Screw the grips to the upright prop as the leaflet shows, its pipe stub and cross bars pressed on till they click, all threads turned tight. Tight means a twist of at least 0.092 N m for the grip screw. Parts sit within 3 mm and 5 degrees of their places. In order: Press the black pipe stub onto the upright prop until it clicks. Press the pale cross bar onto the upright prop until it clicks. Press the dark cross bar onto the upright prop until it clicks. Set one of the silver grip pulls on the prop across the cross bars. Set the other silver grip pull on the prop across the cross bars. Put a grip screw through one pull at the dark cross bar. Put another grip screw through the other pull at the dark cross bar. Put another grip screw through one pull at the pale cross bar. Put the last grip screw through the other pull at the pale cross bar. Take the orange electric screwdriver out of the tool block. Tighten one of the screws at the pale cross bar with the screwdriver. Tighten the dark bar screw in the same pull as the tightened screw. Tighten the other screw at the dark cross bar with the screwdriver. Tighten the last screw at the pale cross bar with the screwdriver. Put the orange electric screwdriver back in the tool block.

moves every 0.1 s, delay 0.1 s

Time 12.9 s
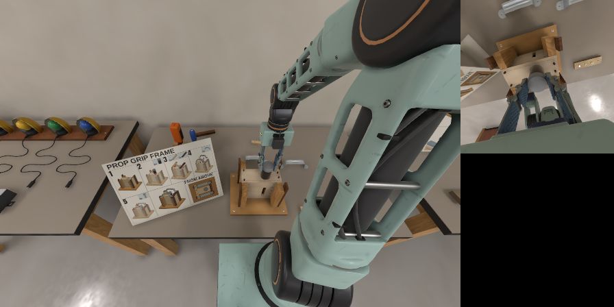C550 R535630346499599487600501499042e535503288 E500550

R500505500
R500506500
R500506500
R500505500
R500505500
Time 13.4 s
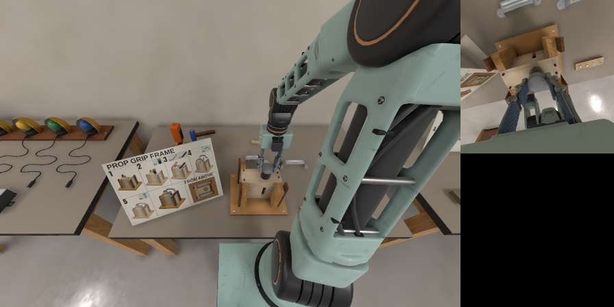C550 R535633345499599487600501500042e535503290 E500550

R500505500
R500505500
R500505500
R500505500
R500505500
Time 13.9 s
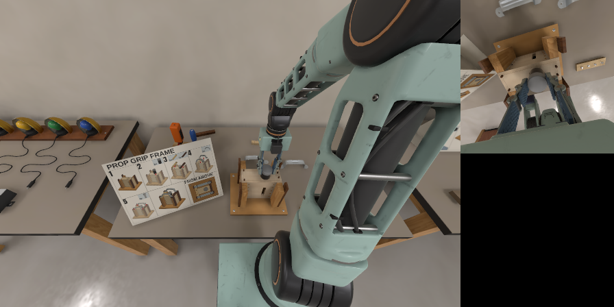C550 R535636346499599487600501500042e536504293 E500550

R500507500
R500510500
R500512500
R500500501
hold
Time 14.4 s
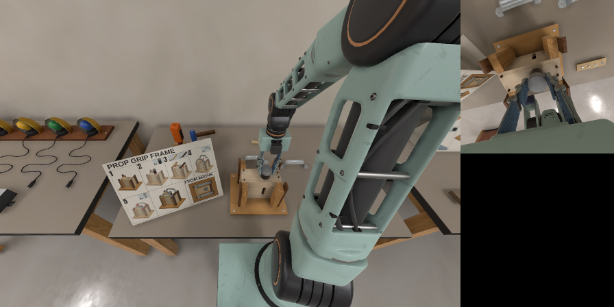C550 R535637346499599487600501500042e536504294 E500550

hold
hold
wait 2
R500499501
R500497501
hold
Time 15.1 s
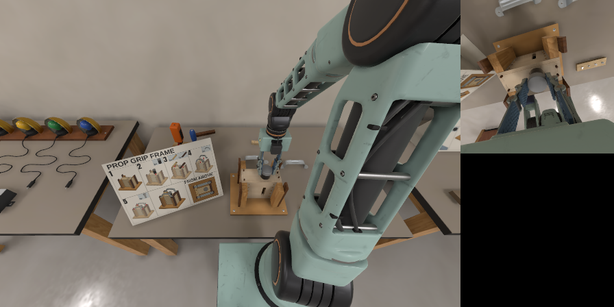C550 R534636345499599487600501500042e536504293 E500550

hold
hold
R500500500
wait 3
R500500500500500500517
hold
hold
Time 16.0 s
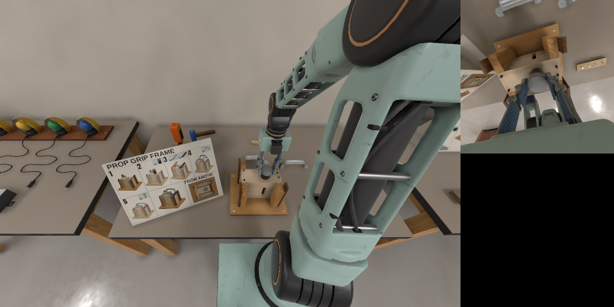C550 R535636345499599487600501500047e536504293 E500550

hold
hold
hold
R500487500
R500474502500499500500
R501472512500495500500
